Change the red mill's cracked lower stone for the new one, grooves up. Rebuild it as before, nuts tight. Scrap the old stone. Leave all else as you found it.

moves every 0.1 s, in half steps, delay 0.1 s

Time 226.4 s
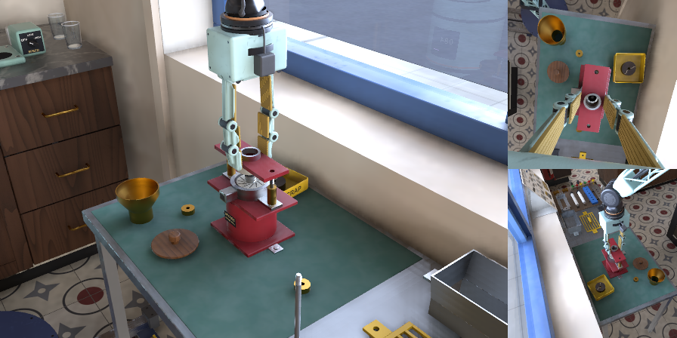C529 R497621483499600500581500558057e407461501

hold
hold
hold
R500508500
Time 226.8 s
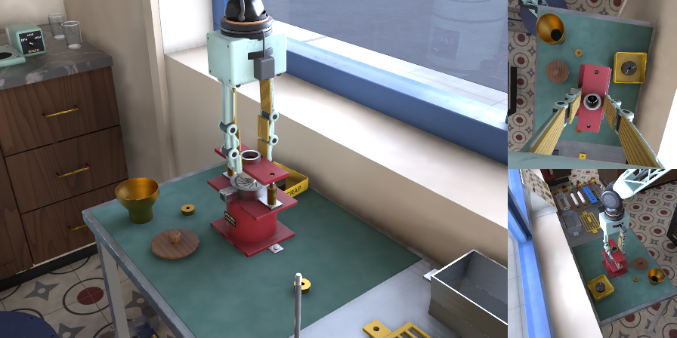C529 R497622483500600500581500558057e408462501

R500516500
R500520500
R500516500
R500512500
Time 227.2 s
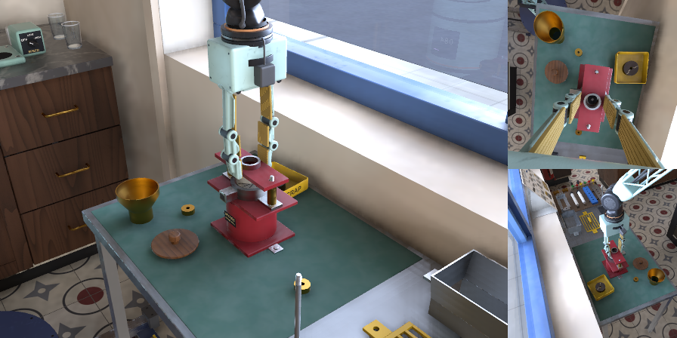C529 R497626483500600500581500558057e409463501

R500510500500500500513
hold
R500502500
hold
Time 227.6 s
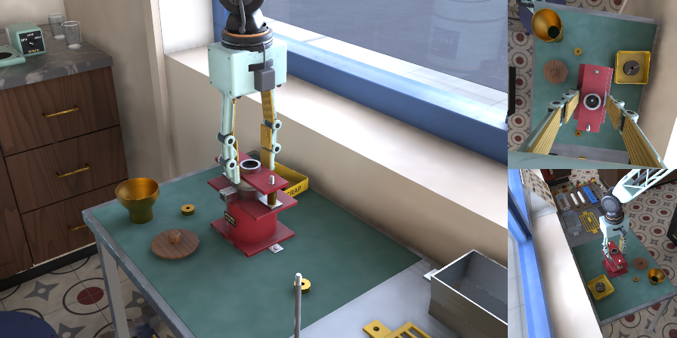C529 R497627483500600500581500558070e410464500

hold
hold
R500480500
R500462500500498500500
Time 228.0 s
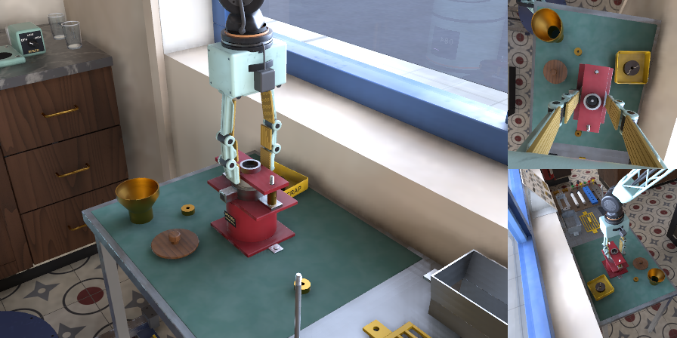C529 R497628483500600500581500558071e410464500

R501446494500488500500
R510446482500476500500
R522450453500458500500
R537462425500444500469
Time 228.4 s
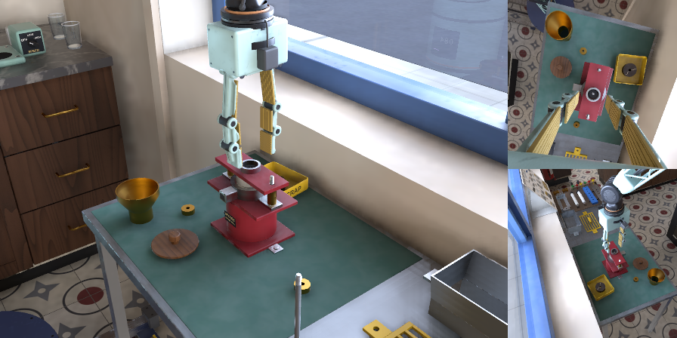C529 R498616480500600500573500568070e406460501

R546482404502434501500
R550502397501430503500
R551526396500430500500
R549546399498428499500
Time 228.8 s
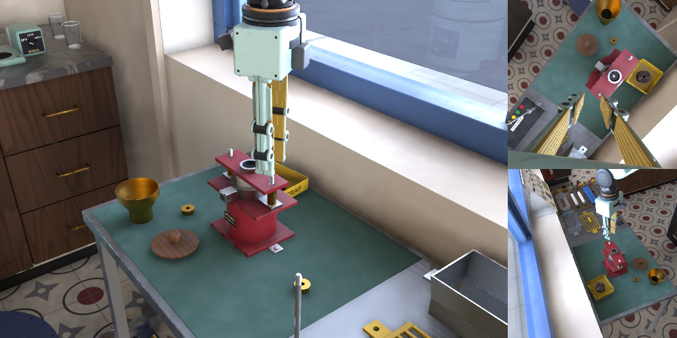C529 R507613460499600501533499594039e410466491

R544568408497426496500
R539586421497426496500
R530602437497426496500
R524612452497428496500
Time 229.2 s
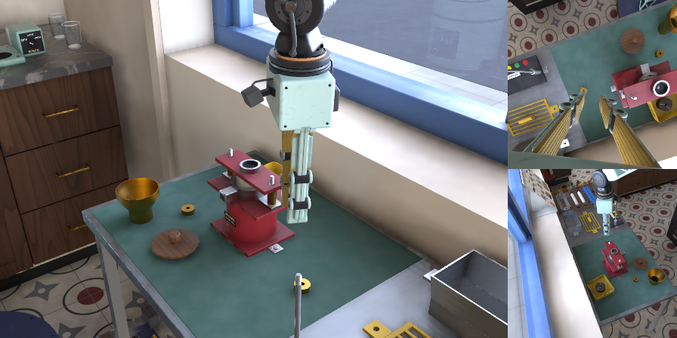C529 R516628442498600502480498598039e420482478

R515612469496432495500
R509604484496440495500
R503578495497458496500
R501554498497478496500
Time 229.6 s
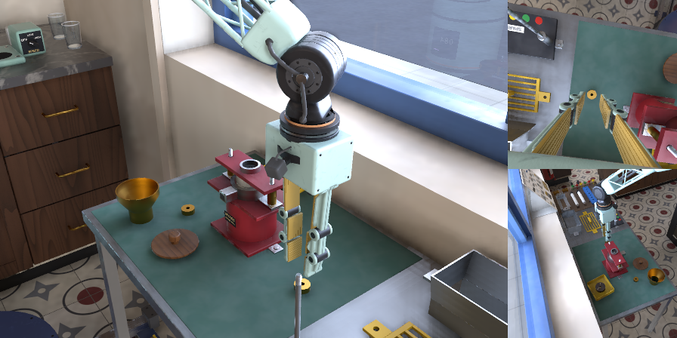C529 R519650436498600501437498578039e429497472

R500528500497490496500
R499512502
R500504500
hold
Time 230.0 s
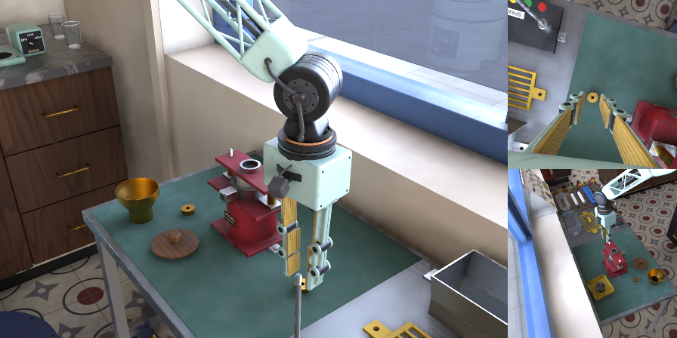C529 R519655436500600500432500573039e431501471

hold
hold
R500510500
R500520500
R500526500
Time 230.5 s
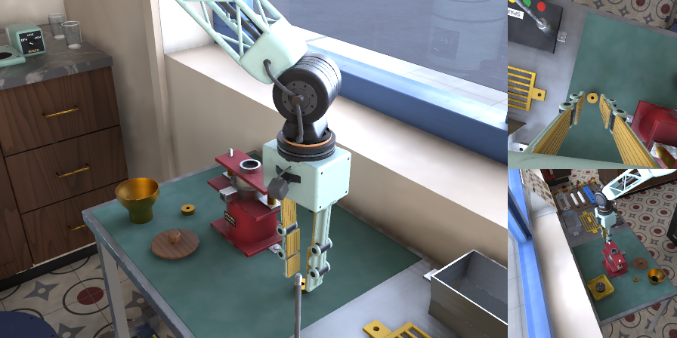C529 R519656436500600500432500573039e431501471

R500522500
R500514500
R500508500
hold
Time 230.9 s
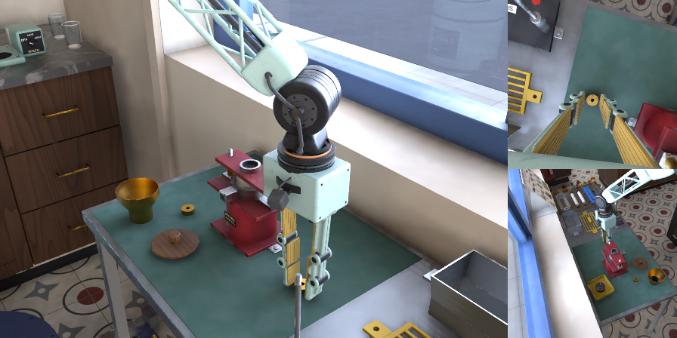C529 R519661436500600500432500573039e432504471

R500500500500500500461
R500500500
hold
hold
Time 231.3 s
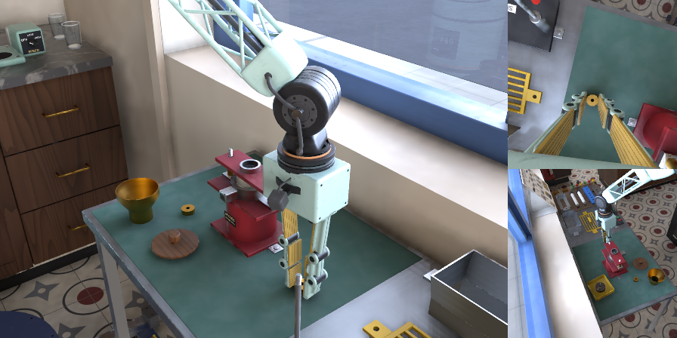C529 R519661436500600500432500573027e432504471

hold
hold
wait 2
R499482502500488500500
R500460504500472500500
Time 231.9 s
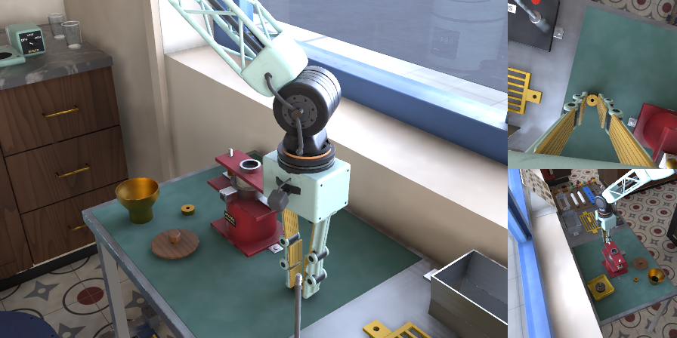C529 R519661436500600500431500573027e432504471

R496436511500452500500
R493426521502434501500
R489424528501426503500
R488424534501426503500
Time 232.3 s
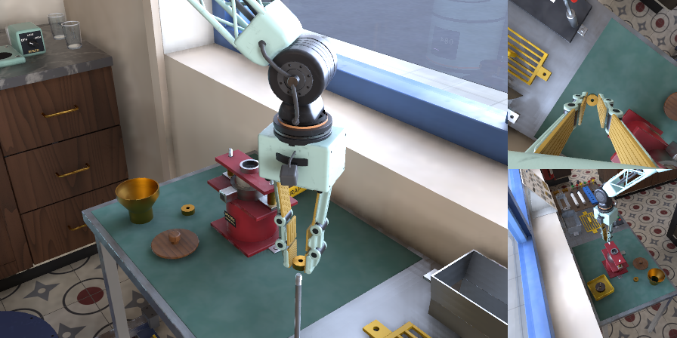C529 R518647439501600500409501540027e428495473

R486430538501426503500
R484430541501426503500
R483432543501426503500
R481434547501424503500
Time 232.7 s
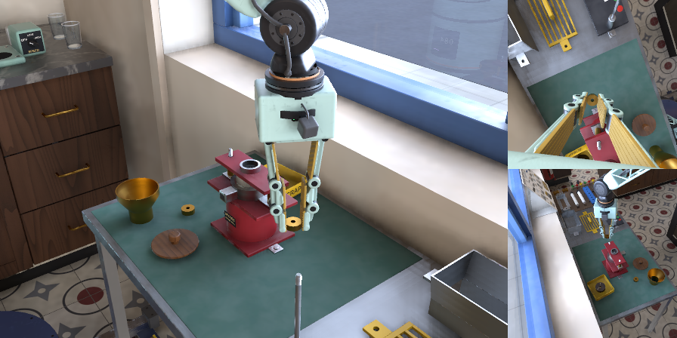C529 R515632448501600499401501486027e422484480

R483438548502424501500
R481440551502426501500
R481442556501426503500
R480450557501428503500
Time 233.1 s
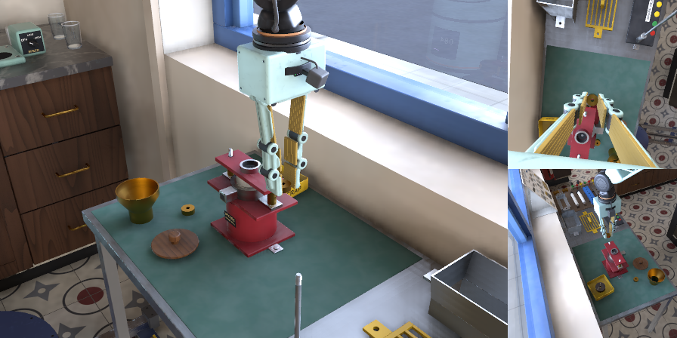C529 R511619458501600499424501436027e415473487

R482472549501440503500
R483494539503454504500
R493518521503470504500
R496532507502484501500
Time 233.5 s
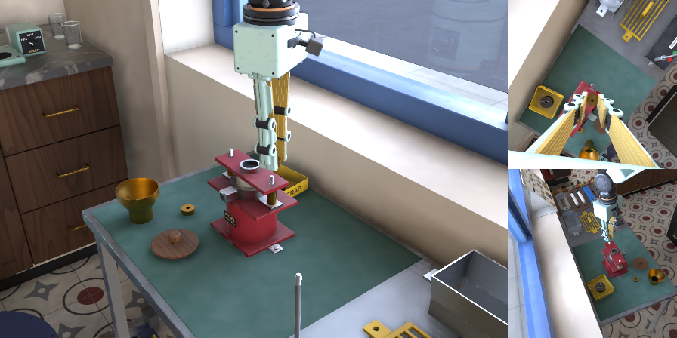C529 R507614468500600499456499410027e410466494

R500534500
R500522500501498498500
R500510500
R500506500500500500500
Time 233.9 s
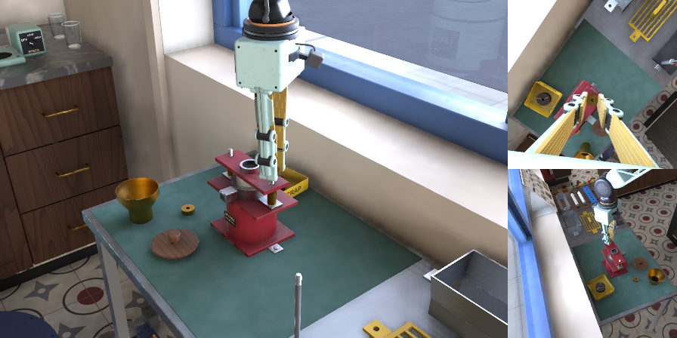C529 R507620468500600500460500408027e412468493

hold
hold
R500508500
R500514500
R500514500
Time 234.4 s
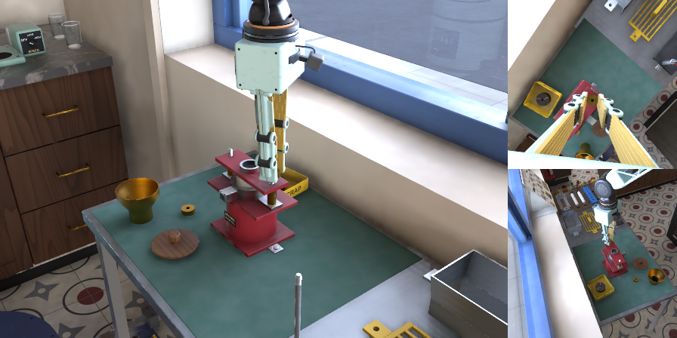C529 R507621468500600500460500408027e413469493

R500506500500506500500
R500502500500534500500
R500502500500564500500
R500502500500578500500
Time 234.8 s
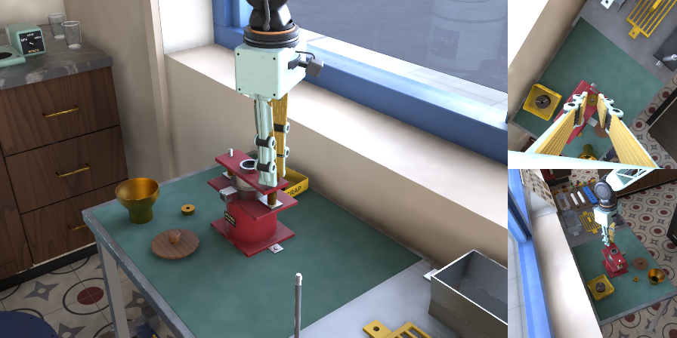C529 R507623468500600500451500413027e414470493

R500502500500580500500
R500502500500582500500
R500502500500582500500
R500502500500582500500
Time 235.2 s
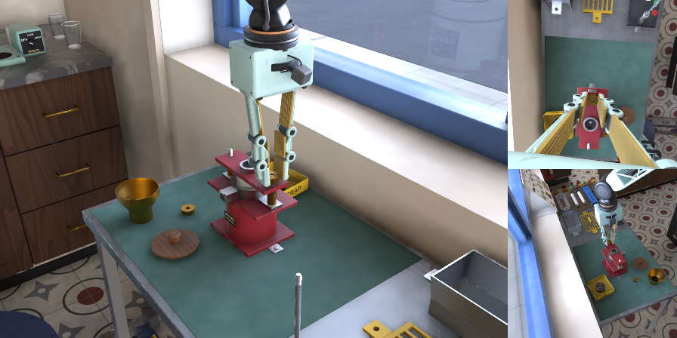C529 R507623468500600500411500455027e414470493

R500502500500580500500
R500502500500580500500
R500502500500582500500
R500502500500582500500
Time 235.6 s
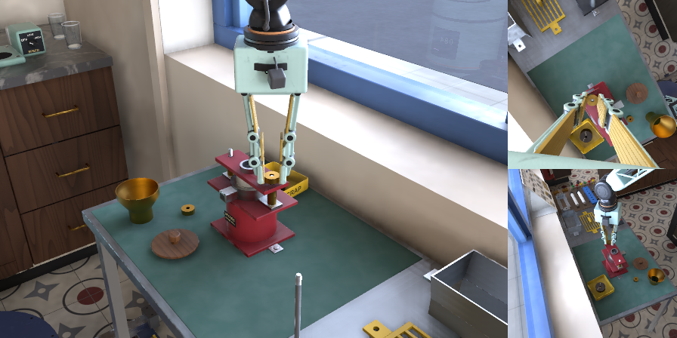C529 R507623468500600500401500514027e414470493

R500500500500580500500
R500500500500580500500
R500500500500582500500
R500500500500582500500
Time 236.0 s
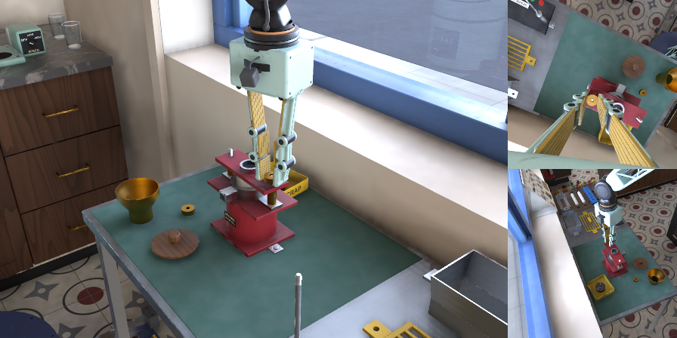C529 R507623468500600500426500567027e414470493

R500500500500580500500
R500500500500580500500
R500500500500580500500
R500500500500580500500
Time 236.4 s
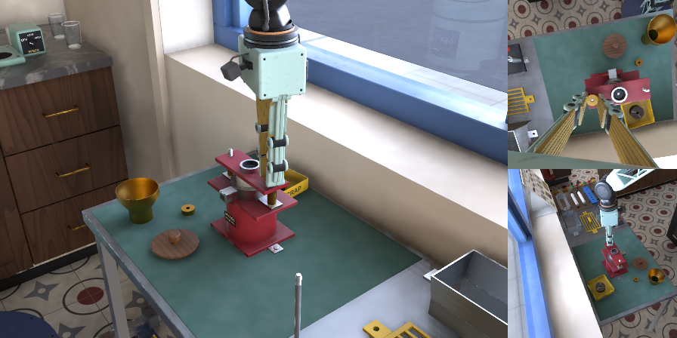C529 R507623468500600500477500597027e414470493

R500500500500580500500
R500500500500582500500
R500500500500582500500
R500500500500582500500
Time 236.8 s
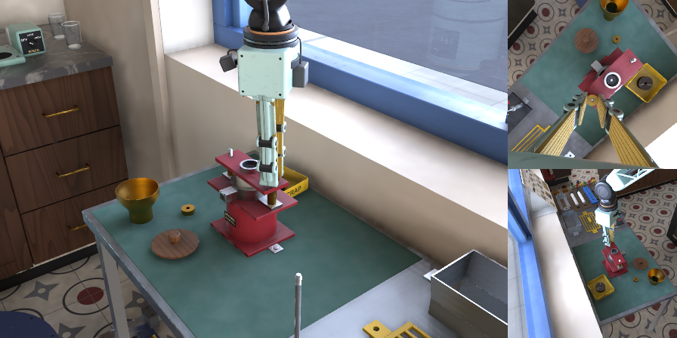C529 R507623468500600500537500593027e414470493

R500500500500582500500
R500500500500580500500
R500500500500580500500
R500500500500580500500
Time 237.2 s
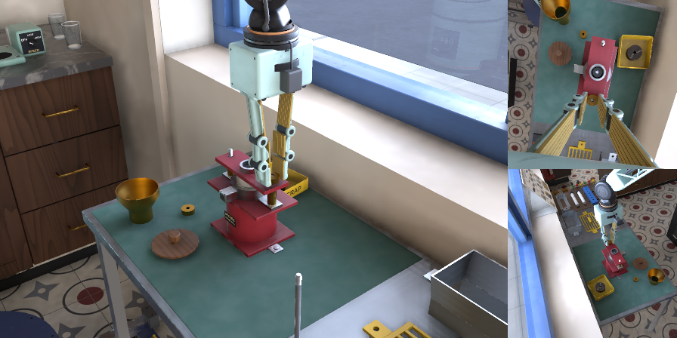C529 R507623469500600500583500556027e414469493

R500500500500582500500
R500500500500582500500
R500500500500582500500
R500500500500580500500
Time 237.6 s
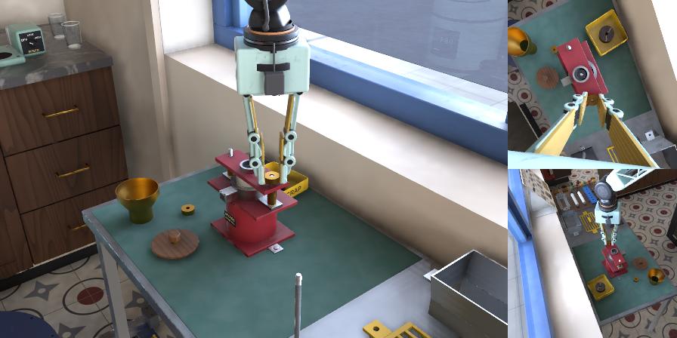C529 R507623469500600500600500498027e414470493

R500500500500580500500
R500500500500582500500
R500500500500582500500
R500500500500580500500
